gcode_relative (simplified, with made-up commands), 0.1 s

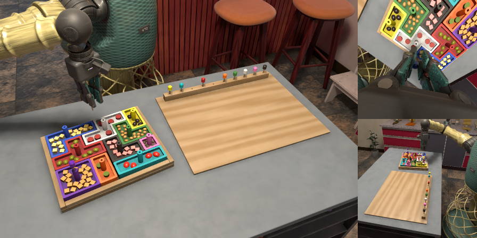R 459 -441 167, 0 1 -100, 5 -100 -1, 14. Base. Camera 1127 -778 748, -49 53 -69, 73 69 2

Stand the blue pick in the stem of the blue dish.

G91 G1 X-5.8 Y-20.0 Z-3.6 A0.2 B0.1 C0.6 S6.2
